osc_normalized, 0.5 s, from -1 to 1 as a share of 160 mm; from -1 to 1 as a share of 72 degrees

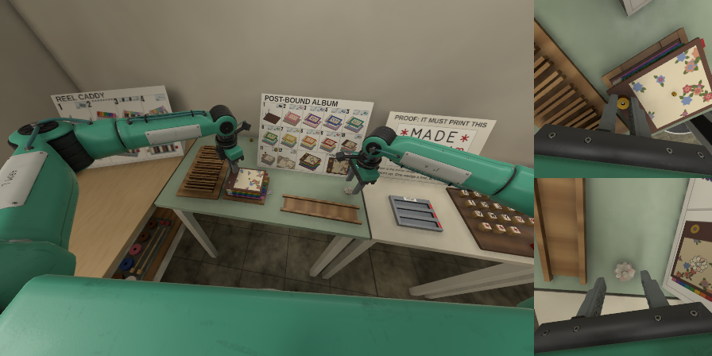R 564 -296 852, 1 0 -100, 99 15 1, 52. L 595 163 884, 1 -1 -100, -74 -67 0, 17. Camera 133 4 1392, 64 4 -77, 6 -100 0

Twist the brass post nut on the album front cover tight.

[0.000, 0.002, 0.001, 0.000, 0.000, 0.000, 0.06, 0.005, 0.000, -0.004, 0.000, -0.001, 0.101, 0.49]
